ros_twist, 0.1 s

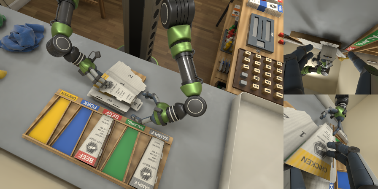R 520 274 84, 7 96 -29, 57 20 80, 34, tips 0 -54 145, 12 -1 140, -12 -5 137. L 496 445 56, 1 -84 -54, 98 11 -15, 90, tips 0 54 145, 12 -53 147, -12 -54 147. Base. Camera 722 564 676, -40 -21 -89, -59 80 7

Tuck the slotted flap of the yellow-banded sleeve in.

right_twist: {linear: {x: 0.000, y: -0.005, z: 0.001}, angular: {x: 0.00, y: 0.00, z: 0.00}}
right_gripper: {position: 0.038}
right_thumb: {thumb_x: 0.000, thumb_y: 0.000, thumb_z: 0.000}
right_index: {index_x: 0.000, index_y: 0.000, index_z: 0.000}
right_middle: {middle_x: 0.000, middle_y: 0.000, middle_z: 0.000}
left_twist: {linear: {x: 0.016, y: -0.042, z: -0.010}, angular: {x: -0.06, y: 0.18, z: -0.19}}
left_gripper: {position: 0.089}
left_thumb: {thumb_x: 0.000, thumb_y: 0.000, thumb_z: 0.000}
left_index: {index_x: 0.000, index_y: 0.000, index_z: 0.000}
left_middle: {middle_x: 0.000, middle_y: 0.000, middle_z: 0.000}
cmd_vel: {linear: {x: 0.000, y: 0.000}, angular: {z: 0.00}}
